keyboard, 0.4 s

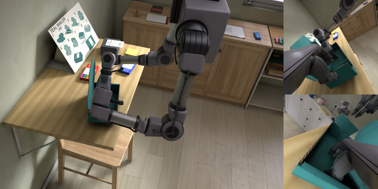R -94 1136 1250, -7 100 0, -5 -1 -100, 53, tips 15 13 124, 24 83 125, 5 77 125, -11 40 62, -27 38 56. L -75 998 1044, -3 99 15, 3 15 -99, 34, tips 15 -22 124, 23 -71 125, 5 -72 125, -11 -40 66, -27 -38 60. Base. Camera 2133, 6 66 75, 100 -10 0

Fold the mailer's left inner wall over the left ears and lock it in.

R> x1 thumb 0 -5 0 index 0 2 0 middle 0 2 0 ring 0 1 -1 little 0 1 -1 L> a1 f14 s37 i12 l1 middle 0 1 0
